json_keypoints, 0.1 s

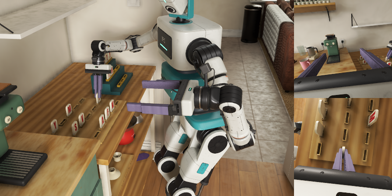R 443 -235 53, 14 29 -95, 90 -44 0, 7. L 363 452 366, 85 -52 -7, -52 -85 5, 128. Base. Camera 529 1238 760, -21 -87 -45, -97 25 -3
{"right": {"points": [425.9, -269.7, 166.4, 430.5, -229.1, 52.7, 454.6, -240.9, 52.6]}, "left": {"points": [261.1, 514.8, 374.1, 324.9, 389.2, 369.6, 401.6, 515.5, 361.9]}, "base": [0.0, 0.0, 0.000]}

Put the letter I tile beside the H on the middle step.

{"right": {"points": [425.5, -270.0, 181.3, 433.2, -230.9, 67.7, 451.1, -239.7, 67.7]}}
